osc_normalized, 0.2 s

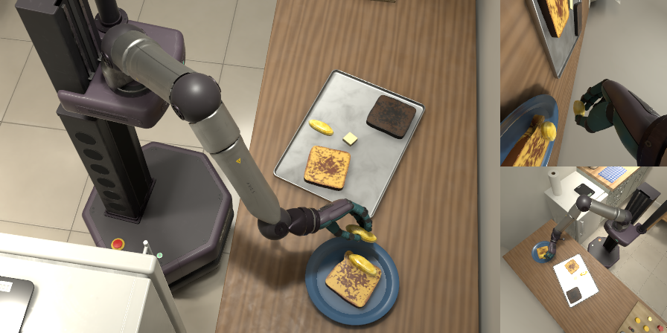R 697 -217 918, 82 -15 -56, 28 95 14, 17, tips 15 30 124, 21 63 125, 4 62 125, -13 57 122, -27 59 110. Base. Camera 629 -867 2355, -14 46 -88, 96 26 -2

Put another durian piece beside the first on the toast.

[0.005, -0.231, -0.076, 0.012, 0.042, -0.130, 0.97, 0.000, 0.008, -0.003, 0.000, 0.000, 0.000, 0.000, 0.000, 0.000, 0.000, 0.000, 0.000, 0.000, 0.000, 0.000, 0.000, 0.000, 0.000]
